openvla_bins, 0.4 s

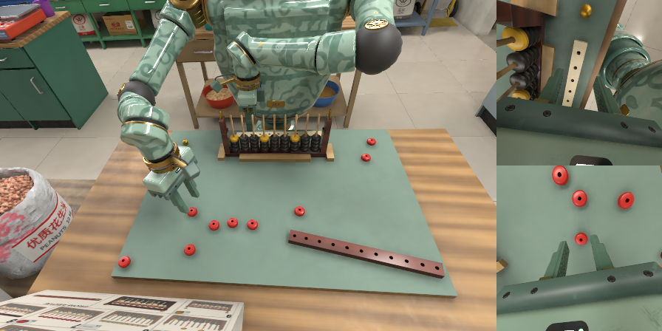R -138 80 619, 22 71 67, -41 69 -60, 36. L 8 -133 802, 7 68 73, 7 -73 68, 49. Base. Camera 563, -8 -68 -73

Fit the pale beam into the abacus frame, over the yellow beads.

128 128 128 128 128 128 84 131 140 140 128 128 128 114 128 128 128
